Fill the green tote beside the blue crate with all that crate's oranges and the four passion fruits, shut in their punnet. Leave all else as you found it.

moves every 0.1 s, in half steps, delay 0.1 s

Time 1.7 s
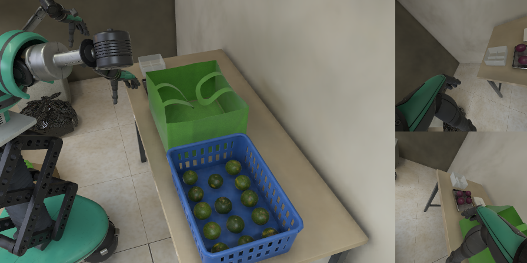C541 R425709548499600500537500593096t515488623i521606624m504606625r487607622l472604602e447613461 L368684621500600501463501407096t515512623i521394624m504394625r487393622l472396602e294685571

hold
R500492500e501508490 L500492500
R500478500e503516473 L499476499e511484485
R499460499501500499500e501510466 L500456497501500499500e516468477
R500448497e500498470 L501446496e516458477
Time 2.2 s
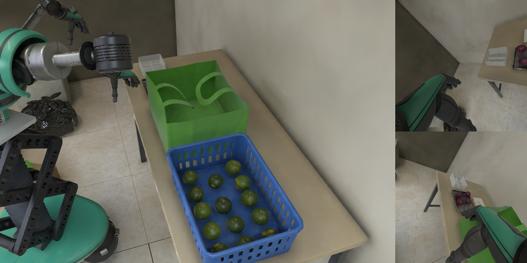C541 R425705549499600500537500593096t515488623i521606624m504606625r487607622l472604602e447614459 L368681621500600501463501407096t515512623i521394624m504394625r487393622l472396602e295683570

R500450497e499488477 L499448499e513454480
R500456500e499488483 L499458501e512456478
R500462500499500501500e501490484 L500464503e510458477
R500474500e502498489 L501476501e506462476
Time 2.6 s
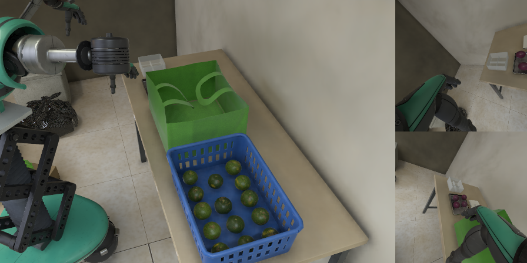C541 R425694548499600501537500593096t515488623i521606624m504606625r487607622l472604602e447611453 L368669621501600501463501407096t515512623i521394624m504394625r487393622l472396602e298672564

Re501506496 L500492500499500501500e505482480
Le504498490
hold
hold
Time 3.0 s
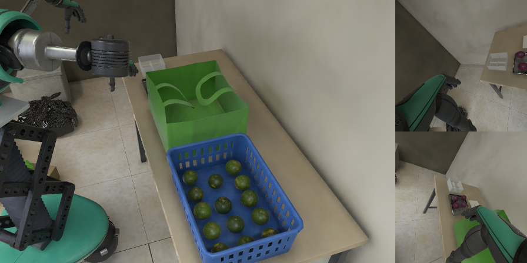C541 R425693548499600500537500593096t515488623i521606624m504606625r487607622l472604602e447613452 L368669621500600500463500407096t515512623i521394624m504394625r487393622l472396602e299669562

hold
R500476506
R503454511 L500498497
R505444515
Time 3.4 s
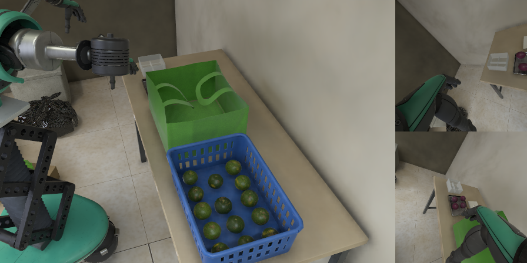C541 R425688550499600501537500593096t515488623i521606624m504606625r487607622l472604602e447611452 L368668621500600501463501407096t515512623i521394624m504394625r487393622l472396602e299669562

R505450513
R503470508
R500488503
R500498500
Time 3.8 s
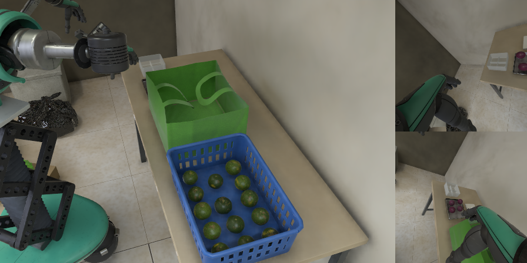C541 R426681551499600500537500593096t515488623i521606624m504606625r487607622l472604602e446609451 L368668621500600500463500407096t515512623i521394624m504394625r487393622l472396602e299669562

hold
B500499499
B502496491
B505489476
B508480459
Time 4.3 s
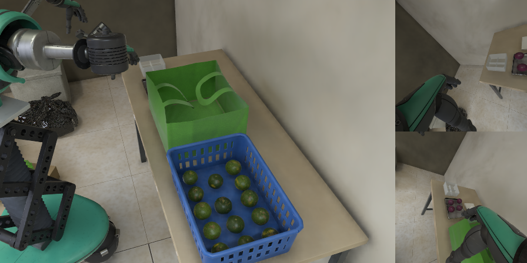C541 R429681548500600500540500592096t515488623i521606624m504606625r487607622l472604602e447609448 L373668620501600500460501408096t515512623i521394624m504394625r487393622l472396602e304669563

B510472445
B512468436
B512466432
B512467433
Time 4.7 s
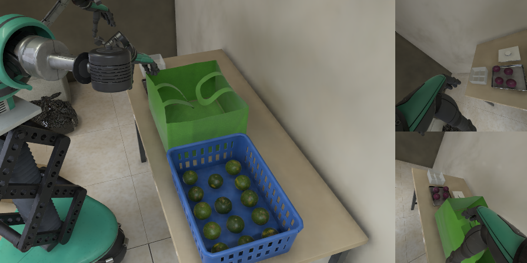C541 R453682527499600501556500583096t515488623i521606624m504606625r487607622l472604602e452609425 L411668607500600500444500417096t515512623i521394624m504394625r487393622l472396602e331669564

B511470439
B509476449
B506482464
B504491481
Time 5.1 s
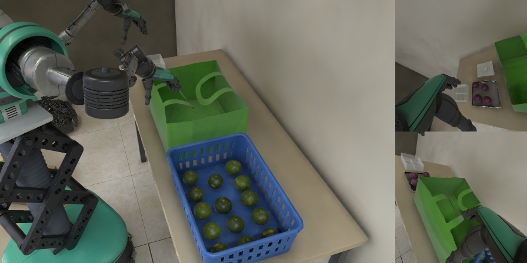C541 R470682506499600501568500573096t515488623i521606624m504606625r487607622l472604602e452609405 L440668591500600501432500427096t515512623i521394624m504394625r487393622l472396602e354669561

B503497490
B508498485
B515495471
B523492456
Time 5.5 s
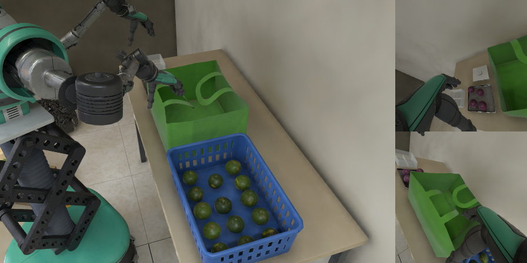C541 R472681501500600501572499570096t515488623i521606624m504606625r487607622l472604602e452609401 L447668588501600500428501430096t515512623i521394624m504394625r487393622l472396602e362669562

B528490444
B533488435
B535487429
B536486427
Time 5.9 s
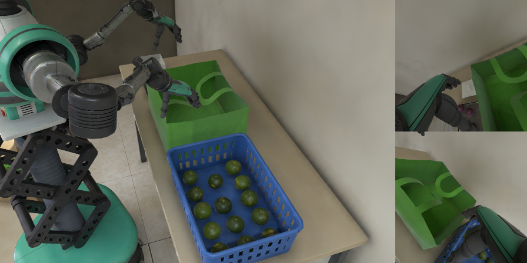C541 R488681484500600501583500555096t515488623i521606624m504606625r487607622l472604602e448609390 L480668574500600500417500445096t515512623i521394624m504394625r487393622l472396602e390669565

B535486428
B534487432
B530489440
B524492451
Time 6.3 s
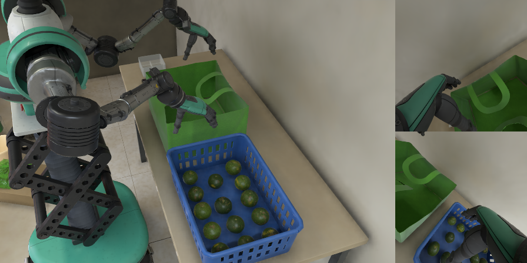C541 R499682465500600501592500539096t515488623i521606624m504606625r487607622l472604602e443609381 L507668555500600500408500461096t515512623i521394624m504394625r487393622l472396602e413669563

B517494464
B510497479
hold
hold
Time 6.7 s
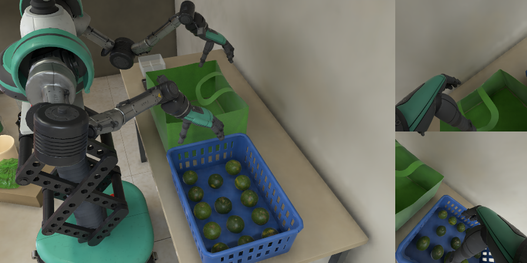C541 R503682454500600501595500531096t515488623i521606624m504606625r487607622l472604602e438609375 L519668543500600501405500469096t515512623i521394624m504394625r487393622l472396602e429669559

hold
hold
hold
hold
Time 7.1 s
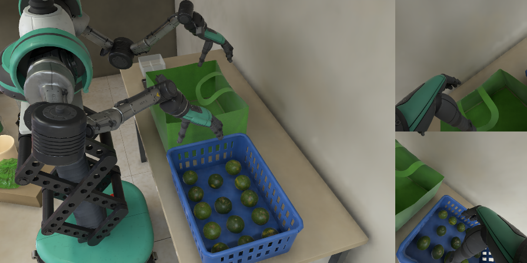C541 R502681455500600501595500531096t515488623i521606624m504606625r487607622l472604602e438609375 L518668544500600500405501469096t515512623i521394624m504394625r487393622l472396602e429669559

hold
Ri501500500m501500500r500484501l500495502
Ri502500500r500456492l502471507
Rm502500500r502438465l506442491
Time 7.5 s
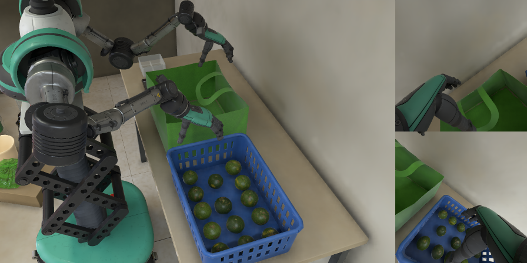C541 R502681455500600501595500531096t515488623i522605624m505606625r487588622l472595606e438609375 L518668544500600500405501469096t515512623i521394624m504394625r487393622l472396602e429669559

Ri502500500r503452448l507441464
Rr503477457l505466455
Rr501496479l501493468
Rl500501486
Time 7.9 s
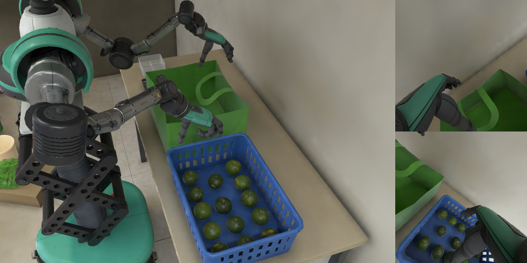C541 R502681455500600501595500531096t515488623i524605624m506606625r490540572l479538569e438609375 L518668544500600500405500469096t515512623i521394624m504394625r487393622l472396602e429669559

Rr500501496l500500494
hold
Rr500500498 Li501500500r500516501l500505502
Rr500500499 Li502500500m501500500r500543492l502529507
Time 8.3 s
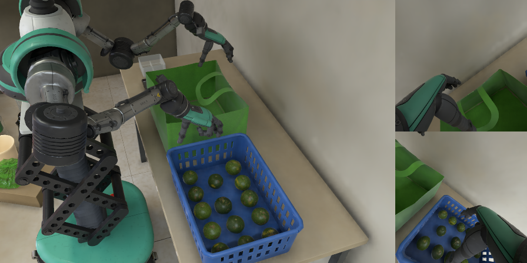C541 R502681455500600501595500531096t515488623i524605624m506606625r490540567l478539560e438609375 L518668544500600500405500469096t515512623i521394624m504394625r487396622l472397603e429669559

Lm502500500r502562465l506558491
Li502500500r503549448l507559464
Lr503523457l505534455
Lr501504479l501508466
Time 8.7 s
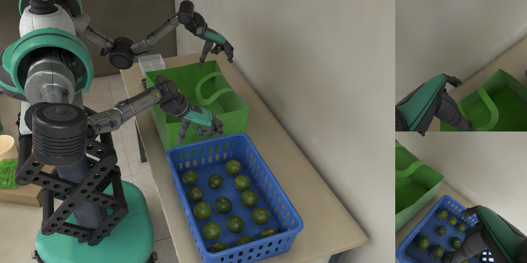C541 R502681455500600501595500531096t515488623i524605624m506606625r490540566l478539560e438609375 L518668544500600500405500469096t515512623i523395624m506394625r490459581l479460584e429669559

Ll500500488
R500500503t500502500i500496501m500498500 L499500501t500499500i500504501m500502500r500500496l500500495
R500500535507502510500t500507501i500490501m500493500 L484502521t500493501i500510501m500507500e488504527
R499502578518502519500t500511501i500486501m500488500 L465506547t500489501i500514501m500512500e473506565
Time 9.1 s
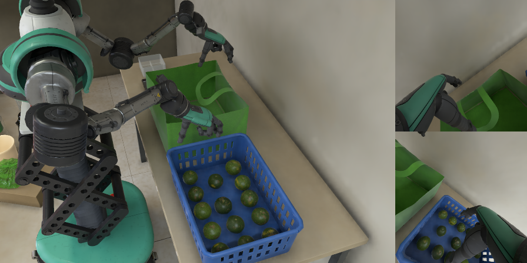C541 R502681457497600503595502530096t515490623i524601625m506604625r490540566l478539560e440614375 L517668545500600500405501469096t515510623i524399625m506396625r490460567l478462561e428670561

R499504602522502526500t500514501i500489500m500488500 L452508570t500486501i500512500m500512500e457504594
R499502608524502527500i500496500m500490500e550656567 L444510582t500487500i500511500m500512500e446502597
R496502611524502527500t500504500i500498500m500495500 L440510586t500488500i500504500m500512500e438508579
R496502611522502526500t500502500i500498500m500498500 L437510586t500493500i500504500m500505500
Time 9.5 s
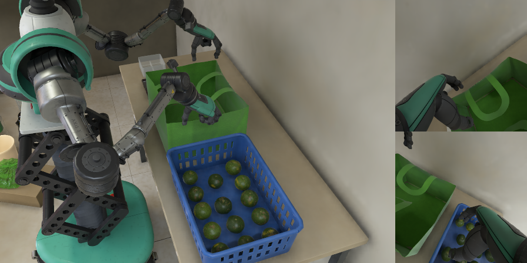C541 R501682480478596520594515530072t515504624i524591626m506591625r490540566l478539560e450647387 L506670561501600500405501469066t515494624i524414626m506412625r490460567l478461560e417671580

R496504608525502526500i500499500m500499500 L437510583t500495500i500504500m500505500
R496504605525502526500t500501500 L439508585t500494500i500503500m500502500r500499499l501499499
R497512595522504523500 L439510585t500499500i500501500m500501500
R495524582519504520500 L440510586t500496500i500502500m500503500
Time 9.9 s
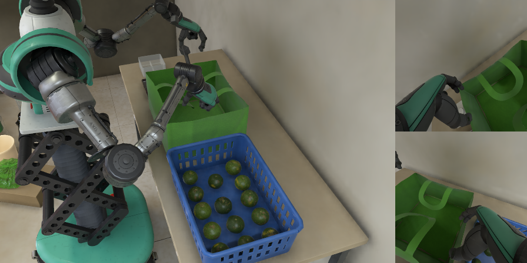C541 R500683503461585536590528532070t515504624i524590626m506590625r490540566l478539560e458661405 L493672580501600500405501469056t515487624i524417626m506416625r490460566l479461559e402674589

R492550565513502512500 L439510585500500503500t500502500i500501500m500501500
R488578551 L440508583
R484594547 L440510583
R480594552 L440510583
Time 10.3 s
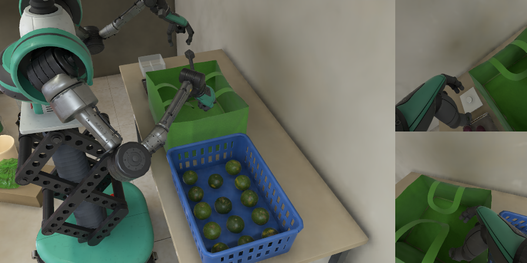C541 R498697516456580541589531534070t515504624i524590626m506590625r490540566l478539560e456669414 L480675598500600500405500469056t515489624i524418626m506417625r490459566l479460559e386673595

R478592556499500499500 L439510585
R476588559 L440510583499502501500
R474564563 L447510576
R473532568 L455508564
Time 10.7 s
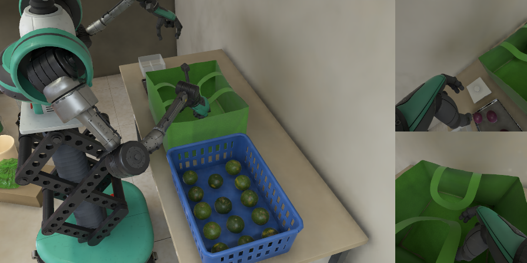C541 R493713527456580540589532534070t515504624i524590626m506590625r490540566l478539560e454674421 L469676613500600500405500470057t515489624i524418626m506417625r490459566l479460559e375673597

R480476552e512502538 L472504539
R490424526
R496394504
R490390496
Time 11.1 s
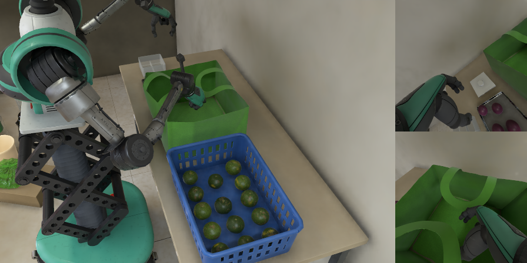C541 R490705536457581540589531533070t515504624i524590626m506590625r490540566l478539560e456675429 L464677620500600499405500470057t515489624i524418626m506417625r490459566l479460559e370672597

R468402487
R447418478500500503500
R424444471499500504500
R408470464496500507500
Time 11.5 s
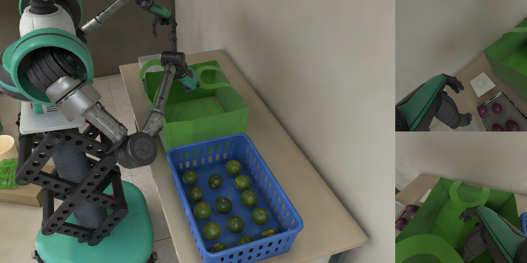C541 R479685532457580541589532533070t515504624i524590626m506590625r490540566l478539560e458673427 L464677620500600500405500470057t515489624i524418626m506417625r490459566l479460559e370672597

R403492458496498510500
R410502450496498513500e472504453
R461490442497498506500
R524472432501498499500
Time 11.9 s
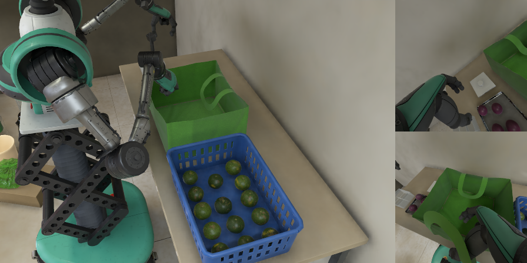C541 R463684523452579539587537532070t515504624i524590626m506590625r490540566l478539560e454674421 L464677620500600500405500470057t515489624i524418626m506417625r490459566l479460559e370672597

R566460431503500494500
R575458436503500494500
R553472459501500496500
R522488485
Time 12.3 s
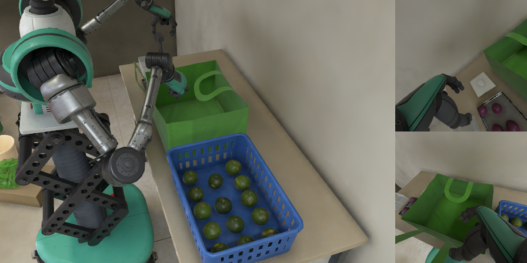C541 R476675509455580540589533533070t515504624i524590626m506590625r490540566l478539560e454666407 L464677620500600500405500470057t515489624i524418626m506417625r490459566l479460559e370672597

hold
hold
hold
L500498500
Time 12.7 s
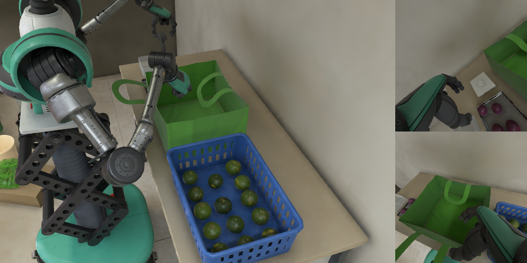C541 R477675509456580540589533533070t515504624i524590626m506590625r490540566l478539560e454666407 L464677620500600500405500470057t515489624i524418626m506417625r490459566l479460559e370672597

hold
hold
hold
hold
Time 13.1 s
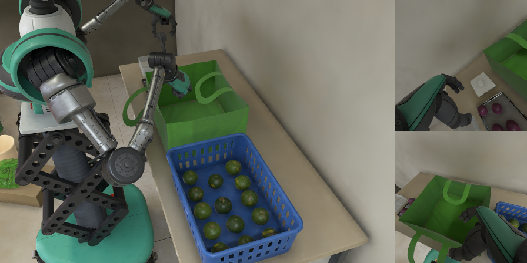C541 R477675509456580540589533533070t515504624i524590626m506590625r490540566l478539560e454666407 L464677620500600500405500470057t515489624i524418626m506417625r490459566l479460559e370672597

hold
R541512508501498496500
R584524515502498491500
R603528518504500490500
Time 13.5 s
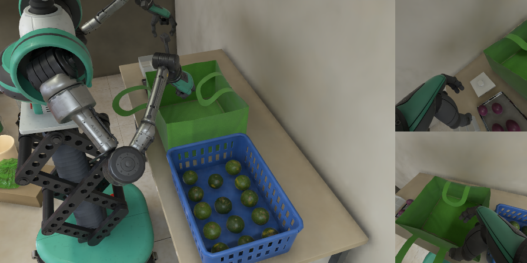C541 R485678511457581540589530534070t515504624i524590626m506590625r490540566l478539560e456666409 L464677620500600500405500470057t515489624i524418626m506417625r490459566l479460559e370672597

R603528518505502488500
R601528520505502488500
R599530520505500488500
R586544527504500487500
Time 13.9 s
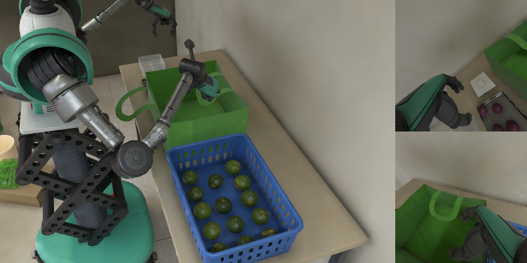C541 R507684515463582543591522535070t515504624i524590626m506590625r490540566l478539560e460667416 L464677620500600500405500470057t515489624i524418626m506417625r490459566l479460559e370672597

R568560538504502490500
R533576547503502494500
R501588552
R483592555
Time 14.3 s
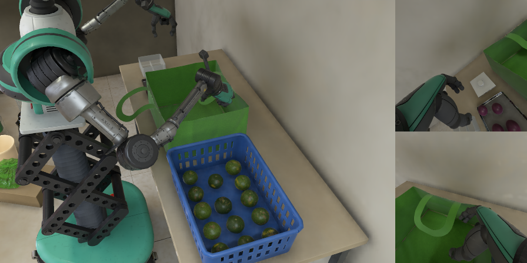C541 R515699524467583544592518535070t515504624i524590626m506590625r490540566l478539560e460671425 L464677620500600500405500470057t515489624i524418626m506417625r490459566l479460559e370672597

R480590558
R480582563
R480564569
R486502560
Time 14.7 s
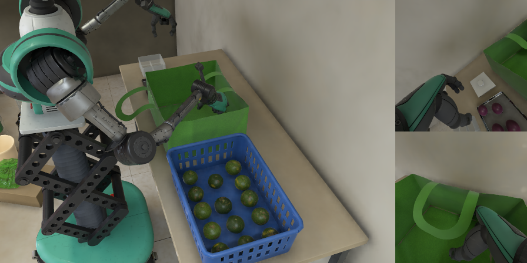C541 R512714536467583545592518535070t515504624i524590626m506590625r490540566l478539560e457675433 L464677620500600500405500470057t515489624i524418626m506417625r490459566l479460559e370672597

R495436544e521484527
R501400523
R505394510500500497500
R524404509501500496500
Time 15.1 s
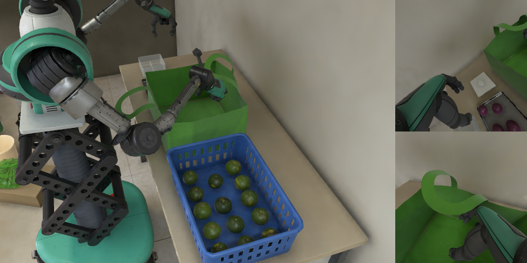C541 R511702544468583545592517534070t515504624i524590626m506590625r490540566l478539560e460673440 L464677620500600500405500470057t515489624i524418626m506417625r490459566l479460559e370672597

R549418518502500491500
R575448528505500488500
R592476533505500486500
R598488535506500484500
